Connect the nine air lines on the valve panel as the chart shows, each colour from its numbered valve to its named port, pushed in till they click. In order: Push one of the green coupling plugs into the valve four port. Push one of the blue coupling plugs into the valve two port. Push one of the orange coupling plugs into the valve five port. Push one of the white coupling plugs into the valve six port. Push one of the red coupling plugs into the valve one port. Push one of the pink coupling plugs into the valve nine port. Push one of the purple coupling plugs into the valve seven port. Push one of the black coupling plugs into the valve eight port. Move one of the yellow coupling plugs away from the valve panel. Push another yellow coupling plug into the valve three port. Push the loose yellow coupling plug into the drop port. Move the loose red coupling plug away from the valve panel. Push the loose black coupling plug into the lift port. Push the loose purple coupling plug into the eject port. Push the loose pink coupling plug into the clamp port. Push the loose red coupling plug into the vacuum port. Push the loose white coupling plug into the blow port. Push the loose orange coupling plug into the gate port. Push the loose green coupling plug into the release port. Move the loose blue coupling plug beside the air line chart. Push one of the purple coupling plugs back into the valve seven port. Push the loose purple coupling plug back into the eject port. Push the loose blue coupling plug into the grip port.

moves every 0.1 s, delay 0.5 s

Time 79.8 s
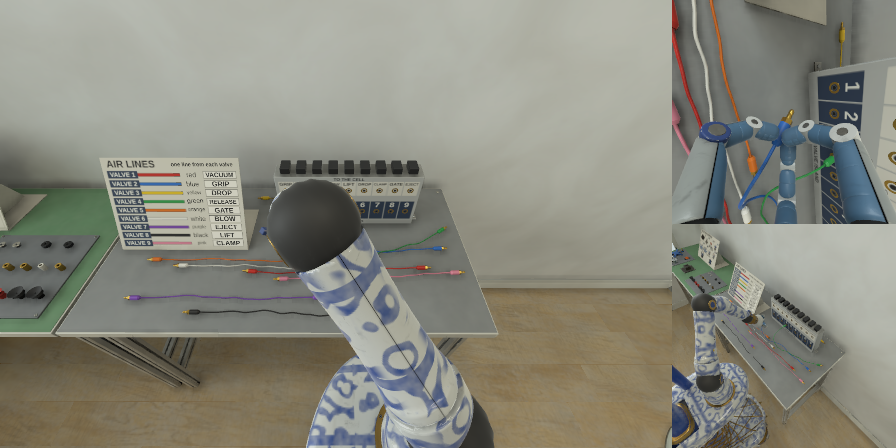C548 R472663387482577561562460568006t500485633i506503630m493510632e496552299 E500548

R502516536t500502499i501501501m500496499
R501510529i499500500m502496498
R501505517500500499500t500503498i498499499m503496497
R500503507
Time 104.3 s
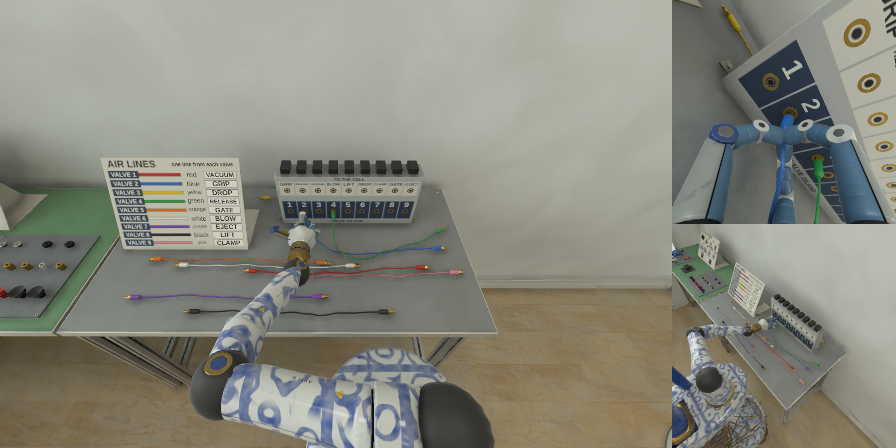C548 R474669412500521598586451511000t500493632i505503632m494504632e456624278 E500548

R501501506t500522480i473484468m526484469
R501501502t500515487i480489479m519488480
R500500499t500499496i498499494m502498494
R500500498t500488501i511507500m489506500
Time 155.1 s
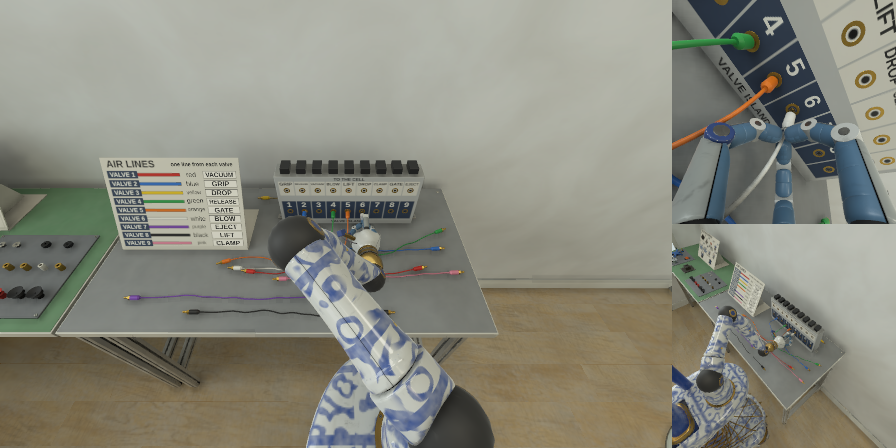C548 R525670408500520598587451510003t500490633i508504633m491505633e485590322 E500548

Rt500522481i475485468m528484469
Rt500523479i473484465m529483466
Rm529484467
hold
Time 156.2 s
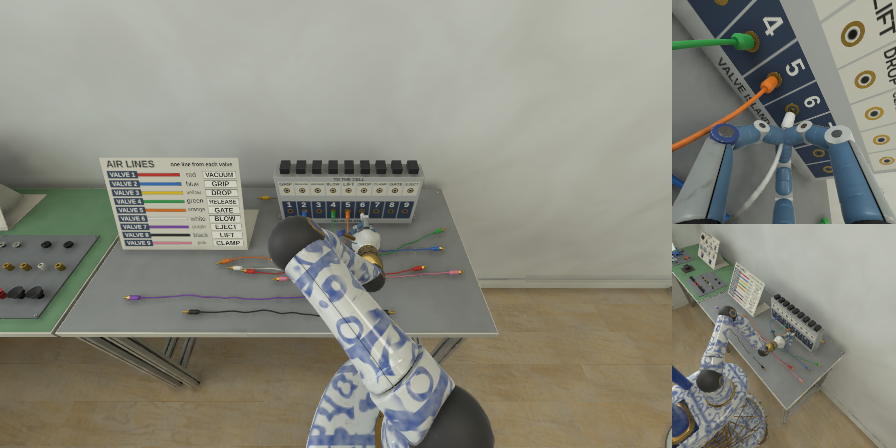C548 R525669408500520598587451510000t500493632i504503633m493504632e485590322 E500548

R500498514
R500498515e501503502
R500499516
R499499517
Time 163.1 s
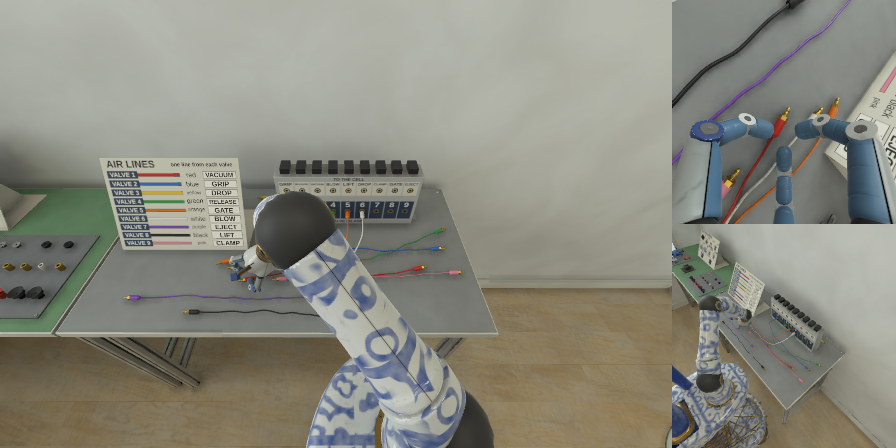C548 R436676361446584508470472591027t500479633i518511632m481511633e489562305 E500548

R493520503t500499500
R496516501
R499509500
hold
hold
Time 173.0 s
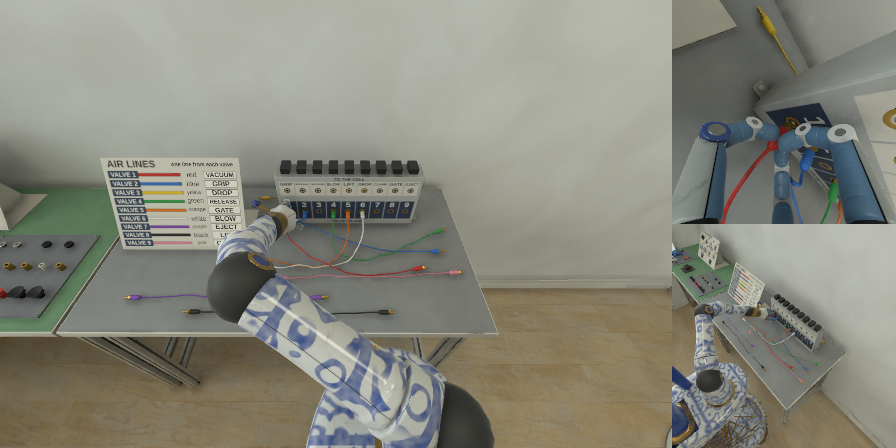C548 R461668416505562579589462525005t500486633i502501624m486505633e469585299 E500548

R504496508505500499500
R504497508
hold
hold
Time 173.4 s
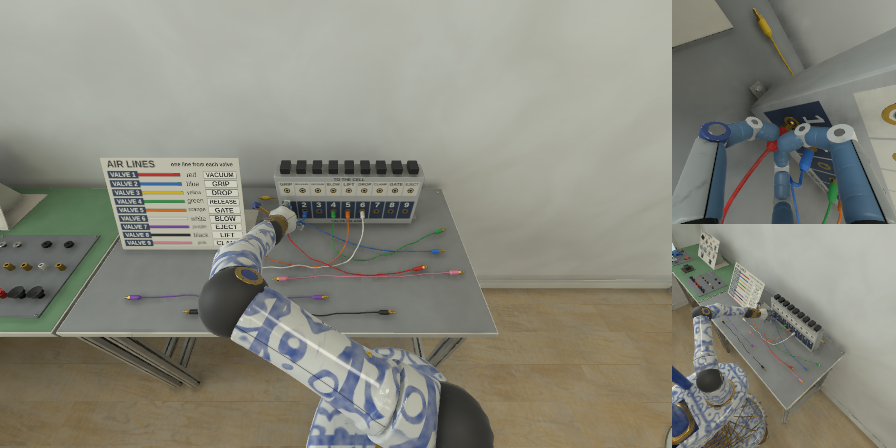C548 R462668416505556582589460522005t500485633i502501624m486505633e465591295 E500548

hold
hold
Rt500514490i498499501m518493487
R504498505t500507494i505503505m510497493
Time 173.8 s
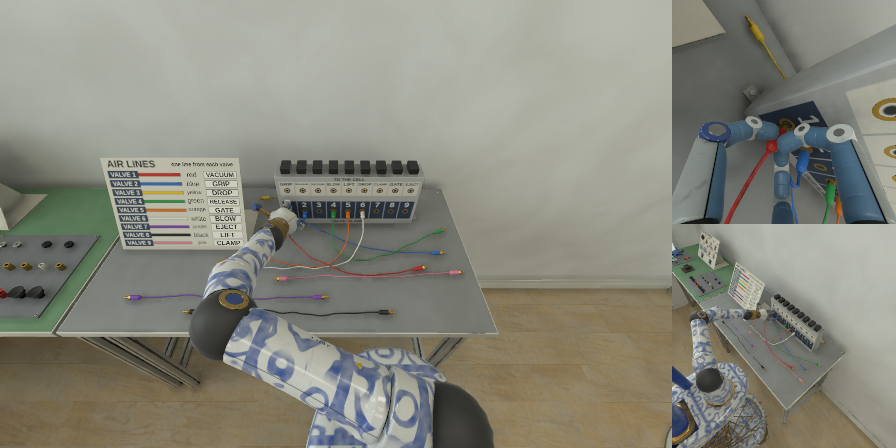C548 R462667417505551586589458519005t500485634i501500623m486505633e462597291 E500548

R504498503501500500500t500500497i512507509m501502498
R504499500502500500500t500497498i515509509m498504499
R503501495506499499500t500497499i512507506m497505500
R502503490511497499500i506504503m497505501e484547468
R501504487514496498500i502501501m498506501
R500503487516496498500m498505501e492566464
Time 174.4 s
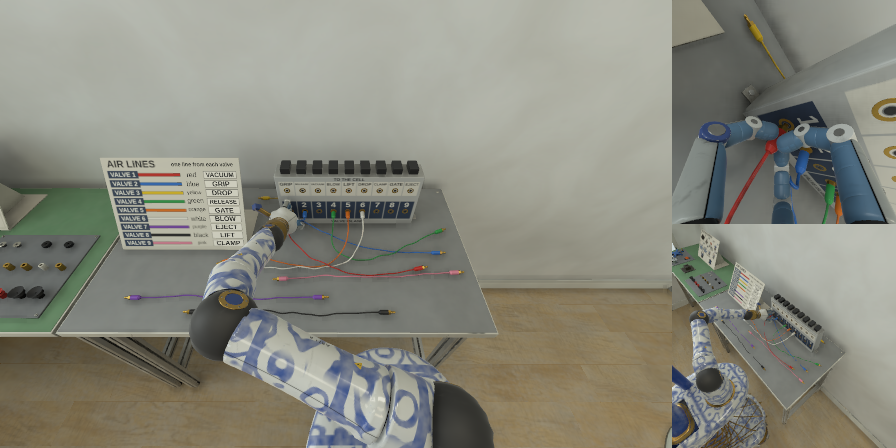C548 R462667417505550586589458519006t500484634i503501625m486505633e462598291 E500548

R500502487516497499500e499566465
R500502488515497499500m499502501e505564469
R500501492510498499500m500500501e506544480
Rm501498500e504521492
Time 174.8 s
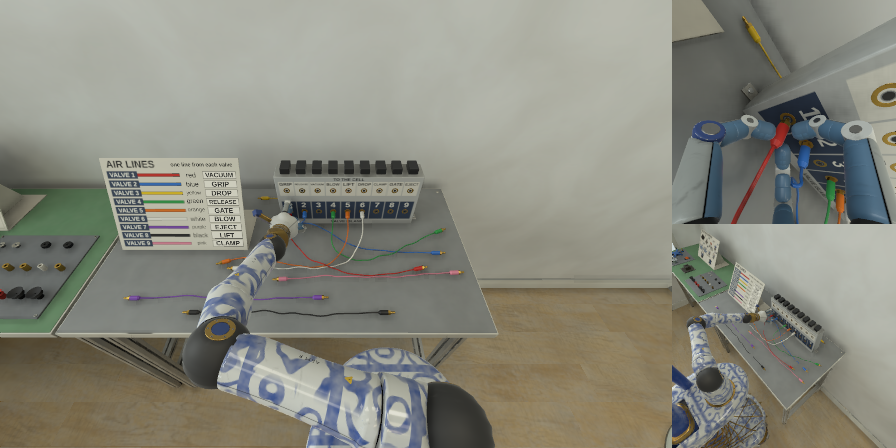C548 R462668414504541591588456517021t500481632i516509633m484508632e458607284 E500548

hold
hold
Rt500502501i497499500m502498500
Rt500505501i495498500m504497500
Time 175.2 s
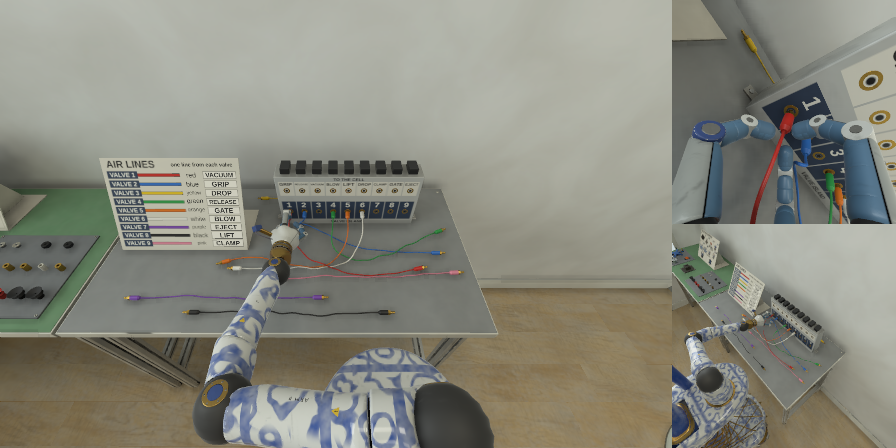C548 R462669409500523597587451511023t500481632i516509633m483512633e457632271 E500548

Rm504497500
Rt500505500i496497500m505497500
Rt500505500i496497500m505497500
Rt500505500i496497500m505497500
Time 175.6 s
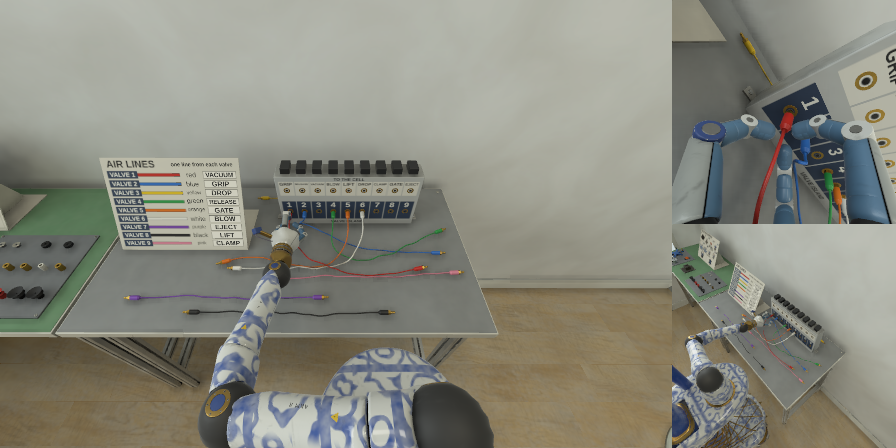C548 R462669409500521598587451511022t500481632i516509633m484510633e458637268 E500548

Rt500505500i495497500m505497500
Rt500505500i495497500m505497500
Rt500506499i495497499m505497499
Rt500501499i494497499m502499499
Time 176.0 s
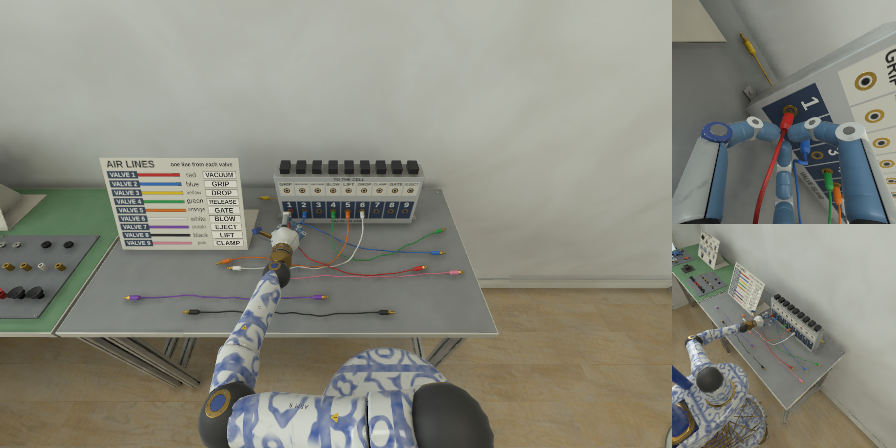C548 R462669409500521598587451511010t500487633i511506633m489507633e458637268 E500548

R500500501i496498498
Rt500511492i487492488m514491488
Rt500520484i478487475m524486475
Rt500525477i472484464m529483464
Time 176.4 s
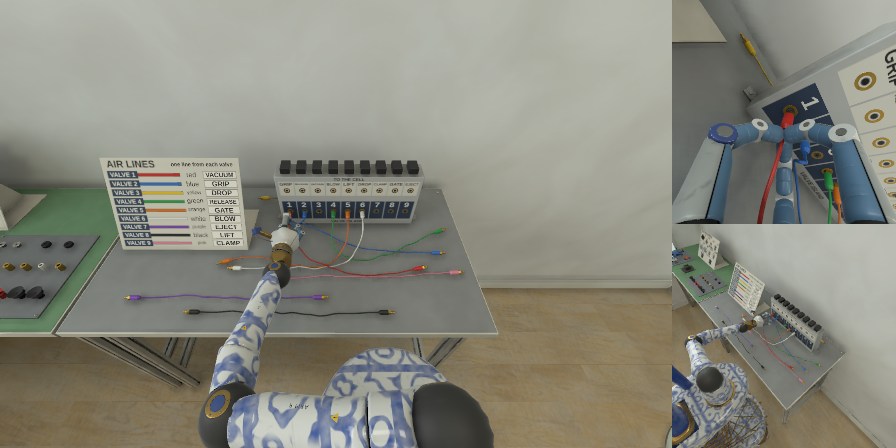C548 R462669409500521598587451511001t500491634i507504634m493505634e458637268 E500548

hold
Rt500523478i473484466m528483466
R500500501
R500500504
R501500506e500497507
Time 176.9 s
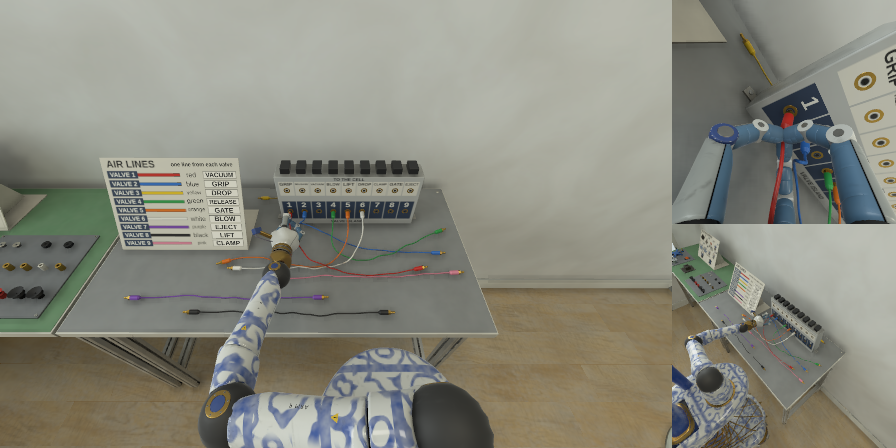C548 R462669409500521598587451511000t500492633i505503633m493504633e458637268 E500548

R501500508e500496509
R501500511e500496511
R501501512e500496512
R501501513t500523479e501498512
R501501514i473484467m528483467
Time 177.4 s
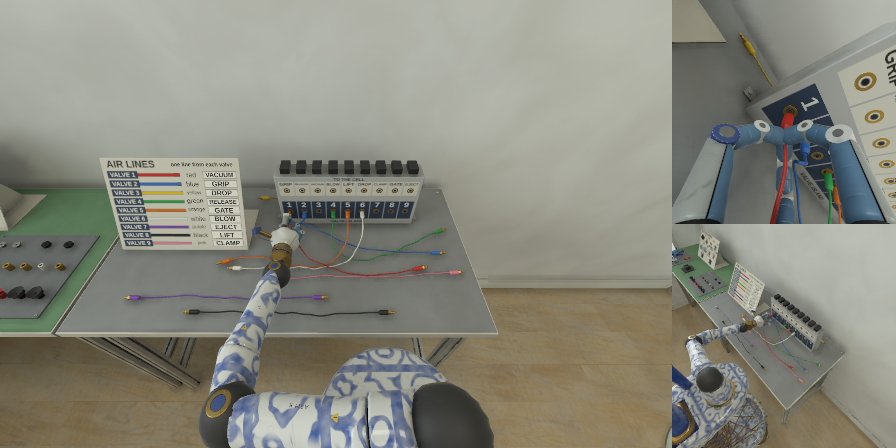C548 R461669410500521598587451510000t500493633i505503633m494504633e458637269 E500548

R502501515
R502500512
Ri473485468
hold
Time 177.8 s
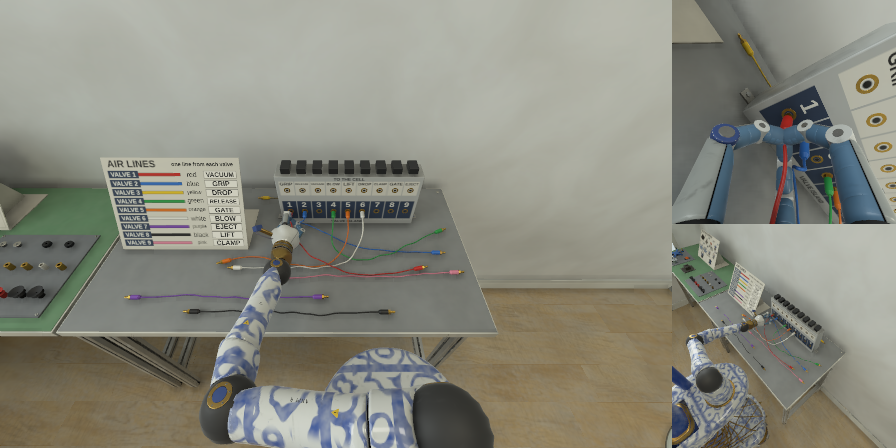C548 R462668412500521598587451510000t500493632i505503632m494504632e457636272 E500548

hold
R501501506t500520483i476486473m525485472
R501501501t500507492i489494488m512492487
R500500499t500491499i507504498m495503498
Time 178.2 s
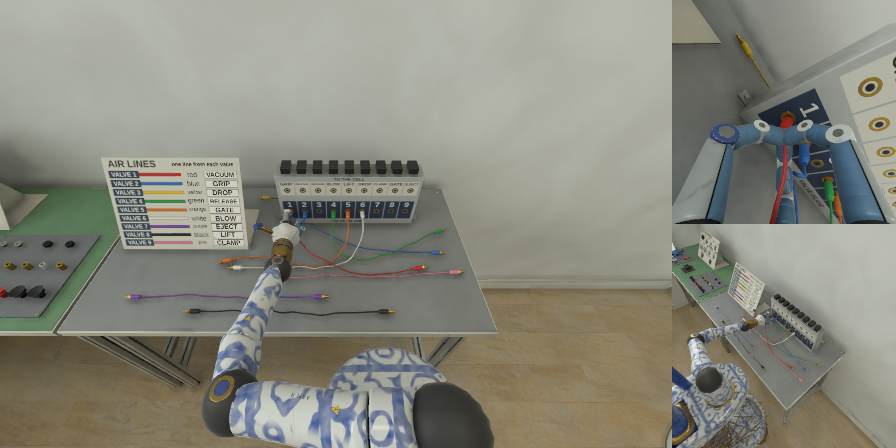C547 R462668414500521598586451511000t500493632i505503632m494504632e458636274 E500548

R500500499t500486502i513508502m488507501
R500500498t500485503i515510503m486509503
R500498495i510506503
R500490489t500498500i504502501m494504501
R500480482m499501500
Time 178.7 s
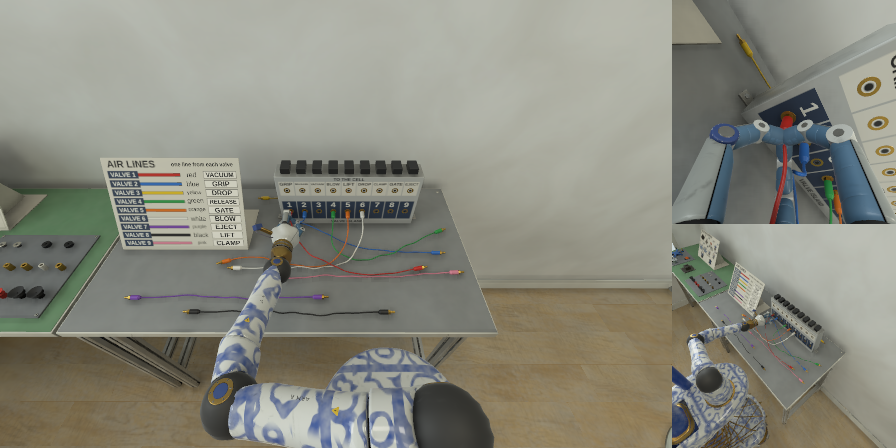C548 R461668413500520598586451511000t500493632i505502631m494504632e458636272 E500548

R505473472500501501500i499500500m501499500
R512471465498503502500t500501500m502499500
R527478466494507505500
R542488472491510508500m501499500
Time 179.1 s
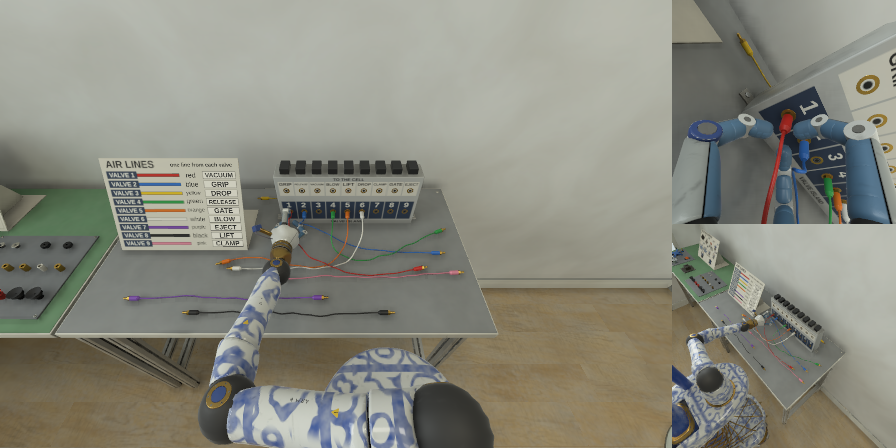C548 R461668411500521598587451511028t500477633i519511633m481511633e457635270 E500548

R552496479488513510500
R555501484487514511500e508440518
R556503487487515510500
R556502488487517509500
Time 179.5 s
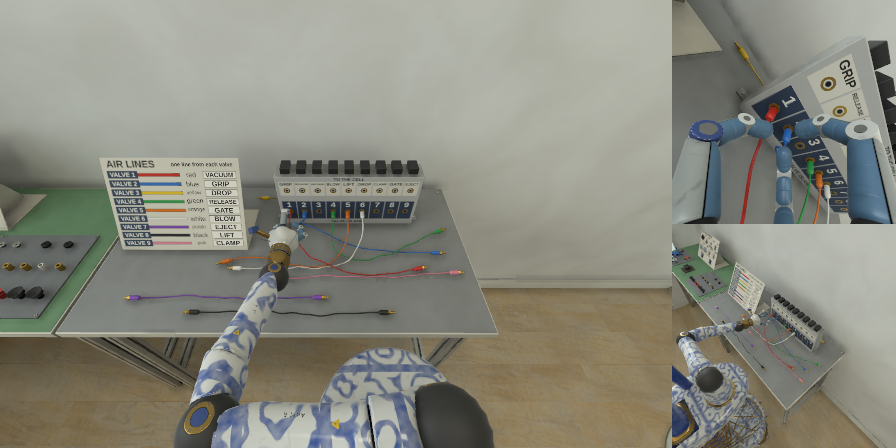C548 R464659400501522598587452510028t500478633i519511633m480511633e455624260 E500548

R556501488486518509500
R557501488486519509500
R557501488486520508500
R556501489486520507500
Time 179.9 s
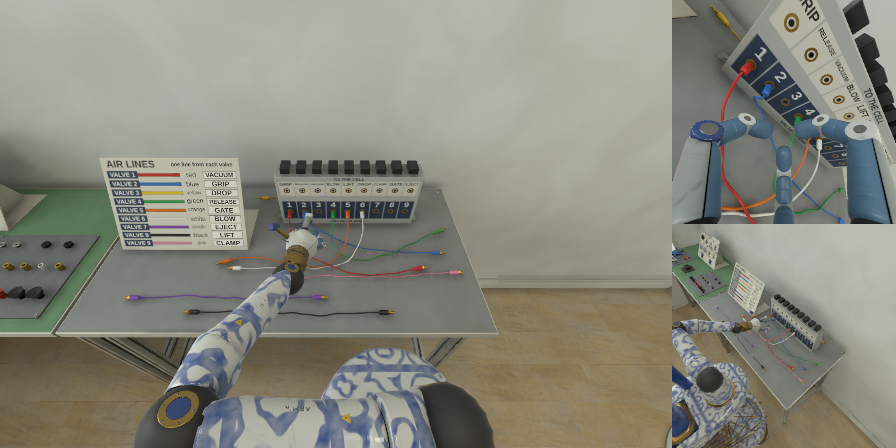C548 R484656390512537592594466502027t500479633i518511633m481511633e456599261 E500548

R556501489487520506500
R557501489487521506500
R557501488488522505500
R556502489489522504500
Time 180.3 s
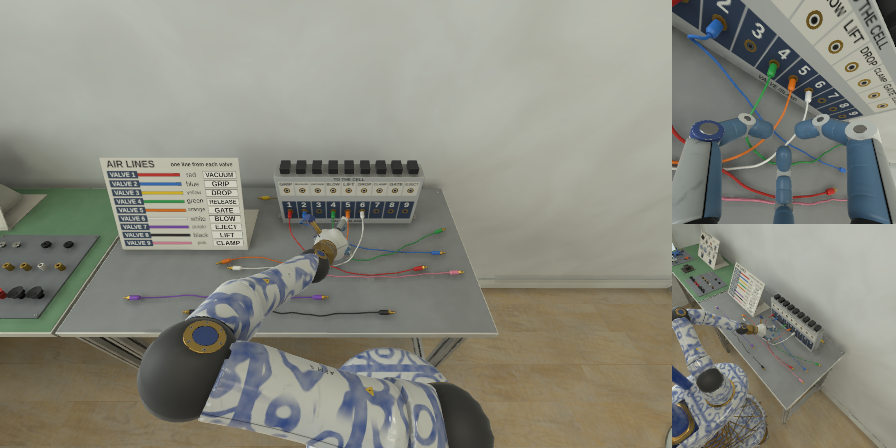C548 R508658385527555579596477483027t500479633i518511633m481511633e465576274 E500548

R556503489490522504500e534489533
R557504489491522503500
R558505488492522502500
R555506488494522502500
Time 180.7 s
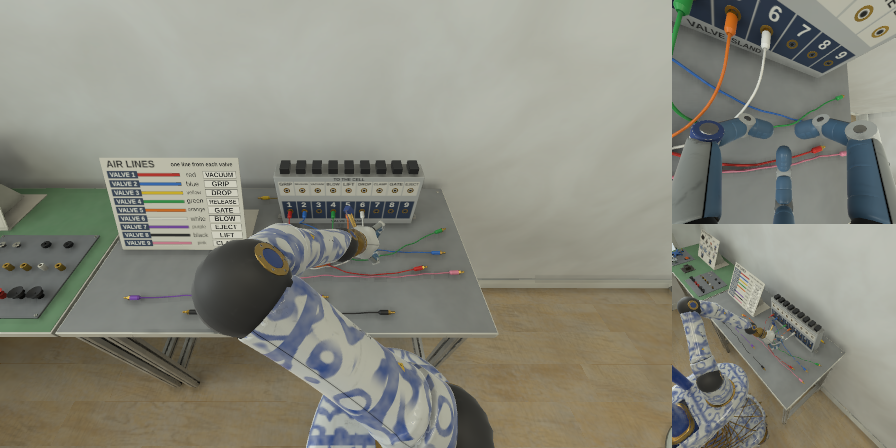C548 R532659379540572557590481460027t500479633i518511633m481510633e480560288 E500548

R553508489495521501500
R548511491495518501500
R533515493497512500500
R518517496499507500500
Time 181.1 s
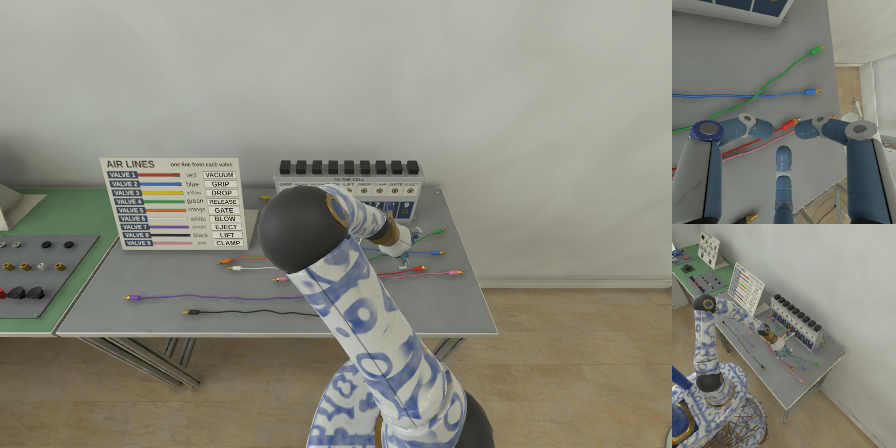C548 R556661373550581531574479437027t500479633i518511633m481510633e494556302 E500548

R507511498
R502504500500501500500
hold
hold
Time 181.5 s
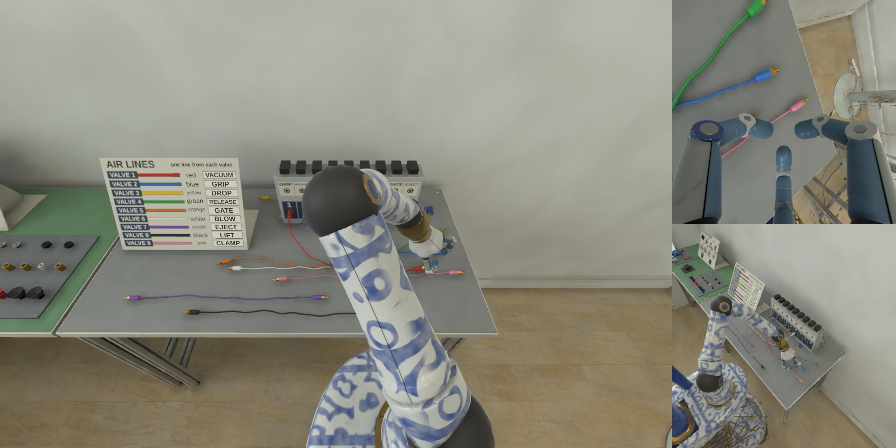C548 R578665368554584509554474420027t500479633i518511633m481510633e504560315 E500548

hold
hold
R500499500
hold
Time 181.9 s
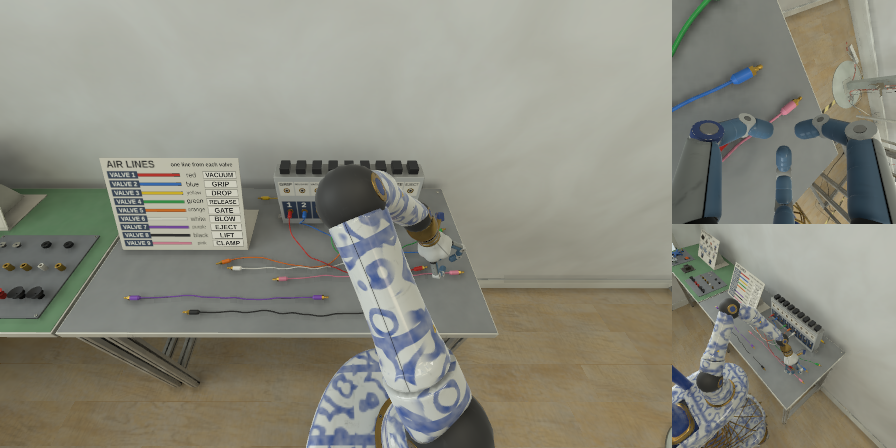C548 R583670367554584504548473417027t500479633i518511633m481510633e506564320 E500548

R500499500
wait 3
R507505500
R515511500500501500500
R521515501
R522516501500501500500
R519518500500501500500
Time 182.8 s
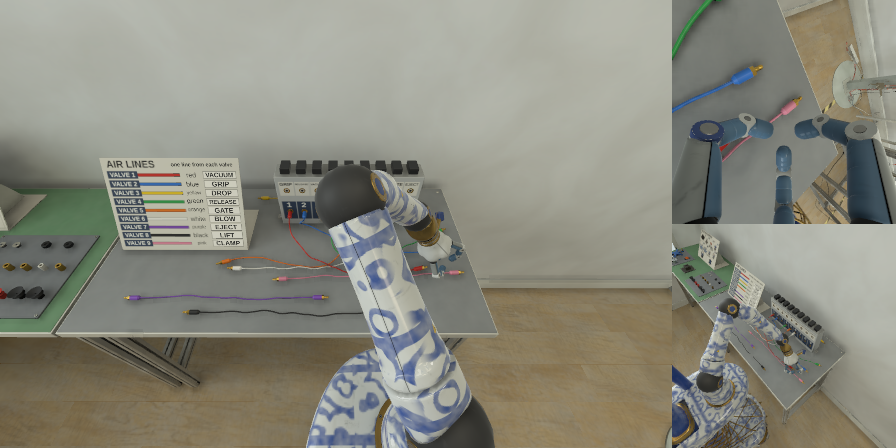C548 R583669367554584504548473417027t500479633i518511633m481510633e506563320 E500548

R516519500
R510519500
R504515500500500501500
R501509500
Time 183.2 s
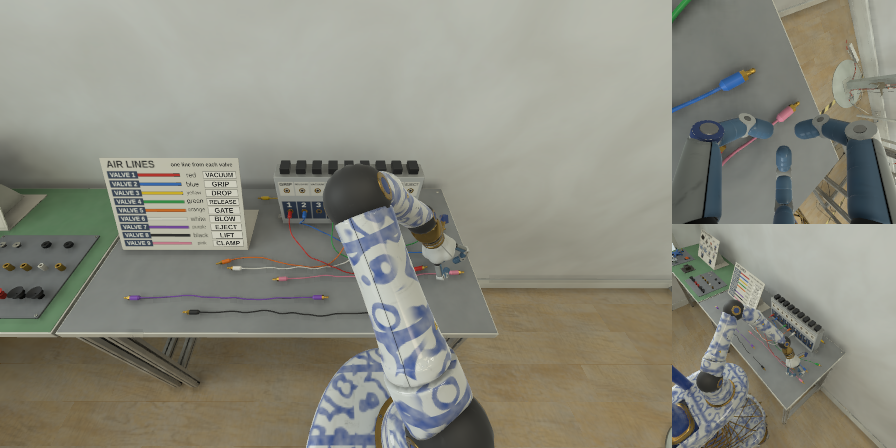C548 R588673367555584504547473416027t500479633i518511633m481510633e509566324 E500548

hold
hold
hold
Rt500505500i496497500m505498500
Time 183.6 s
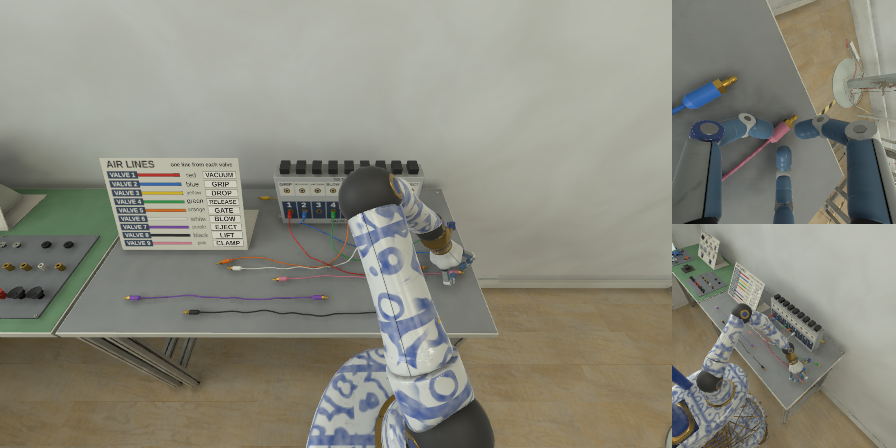C548 R595681367555584503546472416027t500479633i518511633m481510633e514572330 E500548

R501501499t500510500
Rt500505500i496497500m505497500
R501501499t500504500i495497500m504497500
Rt500498500m500499500
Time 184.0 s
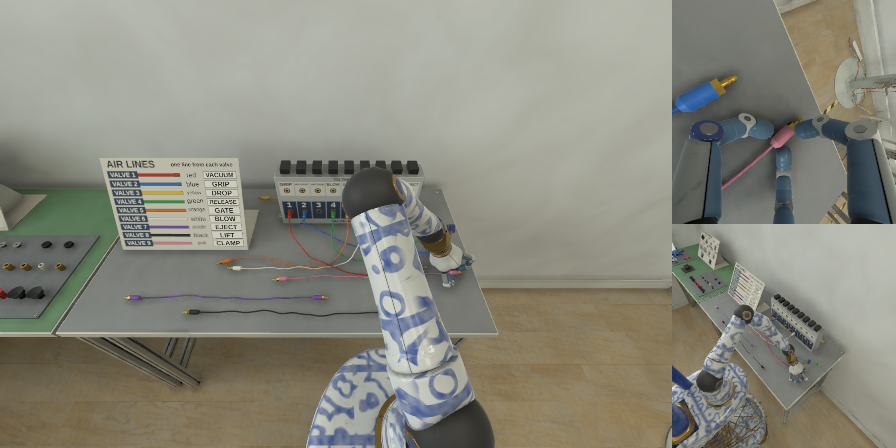C548 R595683368554584503547473416027t500479633i518511633m482510633e515572331 E500548

Rt500502498i497499498m503498497
Rt500503497i496498497m504498496
Ri497499497
hold
